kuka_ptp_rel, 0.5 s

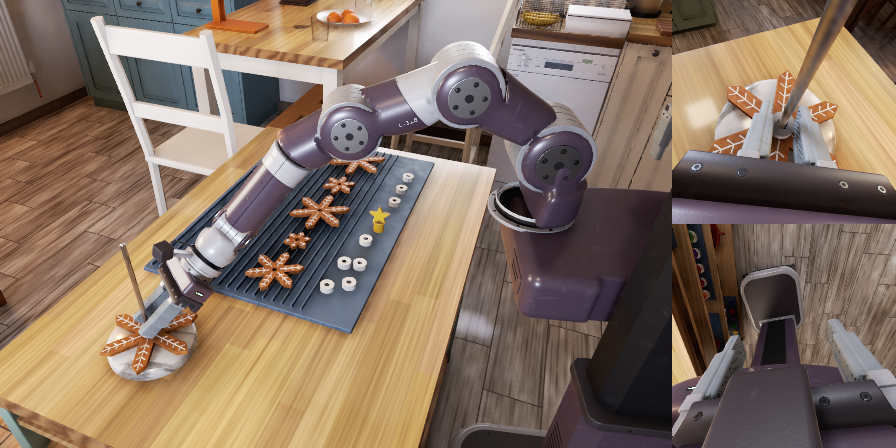R joints -21 -13 15 136 0 42 21, 255 -111 274, 0 0 -100, 0 -100 0, 94. L joints 94 56 43 43 -108 29 -46, -83 799 56, -50 61 -61, 77 64 1, 25. Torso joints 740. Base. Camera -619 405 693, 80 11 -59, 14 -99 1

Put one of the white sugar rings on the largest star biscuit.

L: PTP_REL {A1 -0.06, A2 0.55, A3 -0.24, A4 -0.27, A5 0.10, A6 0.03, A7 -0.08}
L: GRIP(37.4)
